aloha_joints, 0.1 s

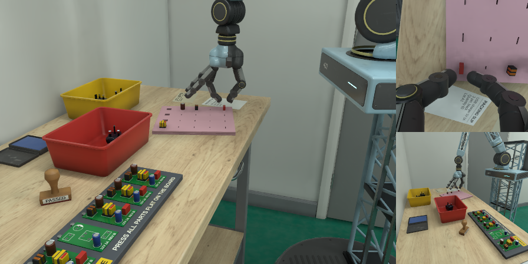R joints 28 29 -4 135 11 16 -42, 447 -237 61, 2 1 -100, 100 -1 2, 15, tips 0 -20 176, 30 123 159, 0 18 178, -30 125 157. Torso joints 562. Camera 508 962 431, 2 -92 -39, -100 -2 0
[0.490, 0.507, -0.078, 2.352, 0.198, 0.275, -0.739, 0.10, 0.000, -0.020, 0.176, 0.030, 0.123, 0.159, 0.000, 0.018, 0.178, -0.030, 0.125, 0.157, 0.562]

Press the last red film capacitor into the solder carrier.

[0.484, 0.507, -0.083, 2.353, 0.197, 0.272, -0.734, 0.10, 0.000, -0.019, 0.175, 0.030, 0.125, 0.156, 0.000, 0.018, 0.178, -0.030, 0.125, 0.157, 0.562]
